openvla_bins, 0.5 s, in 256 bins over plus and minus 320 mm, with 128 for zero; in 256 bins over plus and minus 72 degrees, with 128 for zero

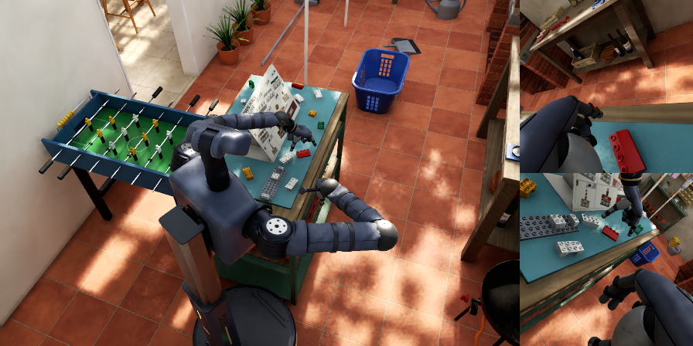R 253 103 1787, 7 64 77, -4 -77 64, 44, tips 15 17 124, 24 77 126, 6 76 125, -10 40 66, -21 39 59. L 210 -125 2059, 7 65 76, -97 21 -10, 72, tips 15 12 123, 15 -106 124, 6 -44 75, -10 -40 66, -21 -39 59. Base. Camera 2437, -7 -65 -76

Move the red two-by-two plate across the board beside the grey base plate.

128 128 128 128 128 128 118 128 128 128 128 128 128 128 128 128 128 128 128 128 128 128 126 115 113 128 127 127 124 128 120 126 128 134 128 128 128 128 128 128 128 128 128 128 128 128 128
